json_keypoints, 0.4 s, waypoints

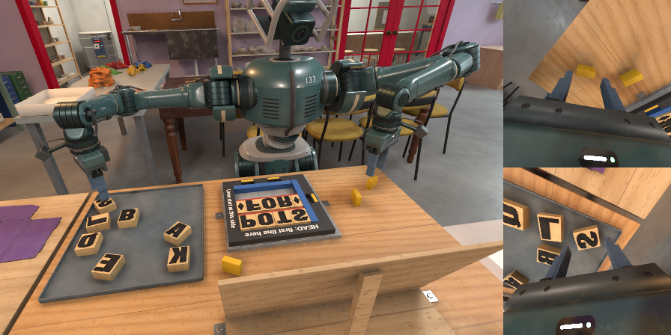R 311 -563 67, 0 0 -100, -81 -59 0, 63. L 328 208 68, 0 0 -100, 57 -82 0, 52. Base. Camera 978 -230 482, -86 10 -50, 13 99 -2
{"right": {"points": [311.0, -562.6, 186.6, 344.7, -538.6, 66.6, 278.0, -587.2, 66.5]}, "left": {"points": [328.3, 208.0, 188.3, 348.5, 178.7, 68.3, 307.5, 237.5, 68.4]}, "base": [0.0, 0.0, 0.000]}

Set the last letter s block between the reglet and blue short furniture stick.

{"right": {"points": [310.4, -561.6, 157.4, 344.8, -537.2, 37.7, 278.2, -585.9, 37.0]}, "left": {"points": [328.1, 207.9, 188.2, 348.4, 178.6, 68.1, 307.3, 237.5, 68.3]}}
